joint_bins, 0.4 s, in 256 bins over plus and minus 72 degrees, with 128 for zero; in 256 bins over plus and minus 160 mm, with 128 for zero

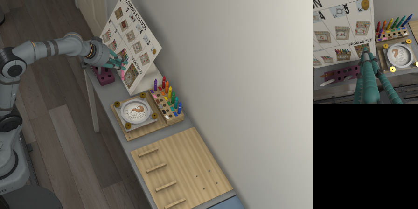R joints -58 50 12 92 -16 38 -31, 674 189 1025, 69 4 -72, 41 -85 34, 17. Torso joints 612. Base. Camera 299 -895 2295, 27 53 -81, 91 -41 4

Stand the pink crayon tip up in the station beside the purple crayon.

152 118 137 113 141 135 104 22 128 128 128 128
